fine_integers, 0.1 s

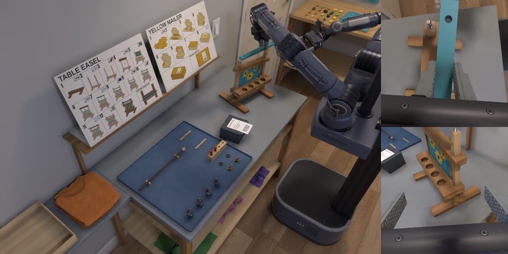R 424 -169 286, 57 70 -43, 78 -63 0, 110. L 546 22 342, -8 -37 -93, -97 23 0, 23. Base. Camera -62 1449 1159, 45 -58 -69, -79 -61 0
42358,-16903,28574,-21000,-10031,-13301,10957,54594,2206,34228,17499,-22127,3469,2301,0,0,0

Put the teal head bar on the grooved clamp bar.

42344,-16900,28586,-21002,-10032,-13301,10957,56363,1776,34060,17541,-22201,3463,45,3,-17,-1
